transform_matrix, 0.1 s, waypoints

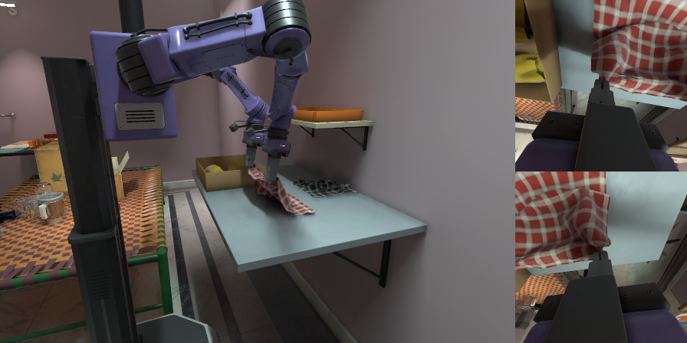R 413 -121 943, -16 -1 -99, 0 -100 0, 3. L 413 81 942, -16 0 -99, 0 -100 0, 3. Base. Camera 57 -903 1191, 36 90 -26, 93 -37 -1
right matrix: 0.987 0.004 -0.164 0.413 0.003 -1.000 -0.005 -0.121 -0.164 0.005 -0.987 0.943; gripper: 0.003
left matrix: 0.987 0.003 -0.158 0.413 0.002 -1.000 -0.003 0.081 -0.158 0.002 -0.987 0.942; gripper: 0.003
base: 0.000 0.000 0.000

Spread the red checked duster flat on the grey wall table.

right matrix: 0.992 0.004 -0.125 0.382 0.003 -1.000 -0.004 -0.121 -0.125 0.003 -0.992 0.913; gripper: 0.001
left matrix: 0.988 0.003 -0.154 0.381 0.002 -1.000 -0.005 0.081 -0.154 0.004 -0.988 0.913; gripper: 0.002
